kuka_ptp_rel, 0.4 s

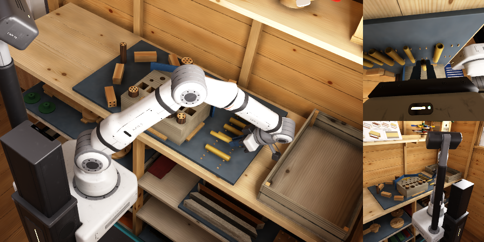R joints 50 39 86 25 90 31, 446 -317 950, -1 67 -74, -100 -2 -1, 13. Torso joints 441. Base. Camera -523 -658 2049, 60 36 -71, 58 -81 9

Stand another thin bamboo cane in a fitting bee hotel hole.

PTP_REL {A1 -5.11, A2 -12.74, A3 5.86, A4 -2.54, A5 -2.94, A6 6.91}
GRIP(0.3)
